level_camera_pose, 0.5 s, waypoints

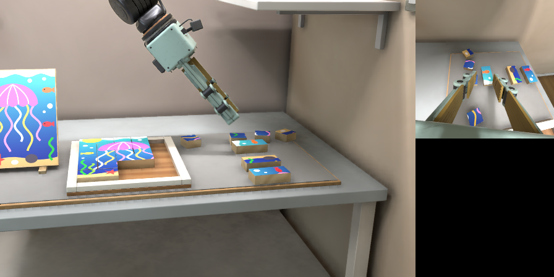R 54 316 1191, 66 75 -4, -4 -2 -100, 51. Base. Camera 1164, 1 31 95, 100 -2 0
R514579548566575496496498400051 B500500500

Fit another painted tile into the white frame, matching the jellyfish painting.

R535585563566574492488500401051
